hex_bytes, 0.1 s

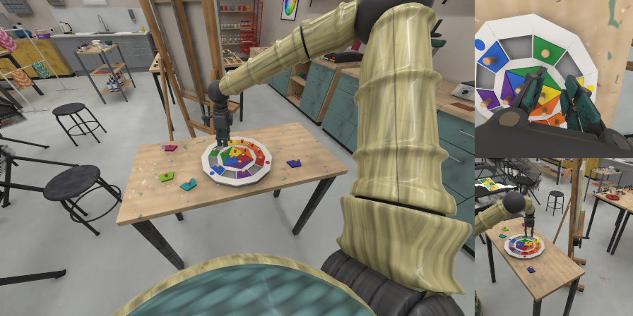R -67 463 623, 2 100 -1, 16 0 99, 36. Base. Head -21 43. Camera 1348, 0 68 73, 100 0 0

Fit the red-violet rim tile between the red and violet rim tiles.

95E7F97FC8097FE7D9AD4800800800800800
